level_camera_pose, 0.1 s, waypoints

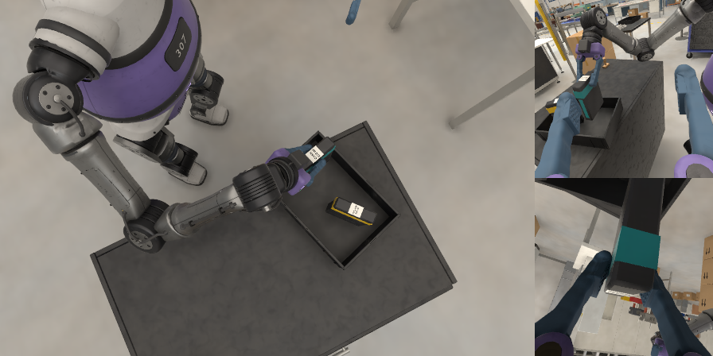R 101 806 183, 56 72 42, -65 6 76, 27. L 123 685 479, -54 7 -84, -84 -6 54, 100. Camera 1025, 0 99 17, 100 0 0
R525702296556572542435506576027 L531671370446507416416494554100

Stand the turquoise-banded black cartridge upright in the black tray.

R526703296552573543436501577000
